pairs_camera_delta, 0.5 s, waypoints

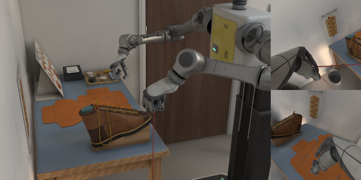R -75 -61 1979, 29 95 8, -85 30 -43, 4, tips 17 36 122, 19 65 124, 7 47 80, -11 44 71. L 66 78 1251, -3 82 56, 96 -13 24, 0, tips 19 -45 122, 20 -55 124, 7 -49 68, -11 -46 60. Base. Camera 935, -2 -91 -41

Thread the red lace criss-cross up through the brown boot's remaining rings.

R: position x=+0 y=+0 z=+0 grip=-1 thumb thumb_x=+0 thumb_y=+0 thumb_z=+0 index index_x=+0 index_y=+0 index_z=+0 middle middle_x=+0 middle_y=+0 middle_z=+0 ring ring_x=+0 ring_y=+0 ring_z=+0 | L: position x=+11 y=-11 z=-111 rotation rx=-0.5 ry=-0.4 rz=-0.2 thumb thumb_x=+1 thumb_y=-10 thumb_z=-4 index index_x=+2 index_y=+10 index_z=-6 middle middle_x=+0 middle_y=+0 middle_z=+1 ring ring_x=+0 ring_y=+0 ring_z=+0
